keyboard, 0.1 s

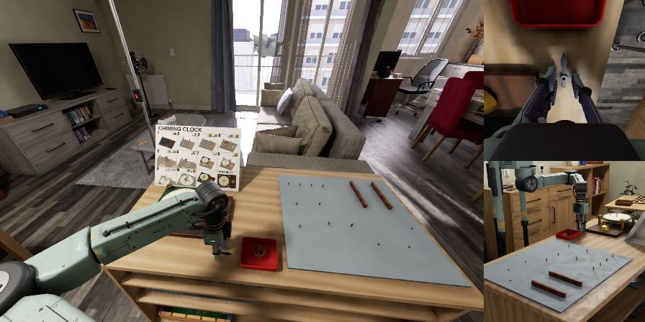R -78 586 333, 0 100 0, -10 0 -100, 26. Base. Camera 607, 0 56 83, 100 0 0

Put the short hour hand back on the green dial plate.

> x18
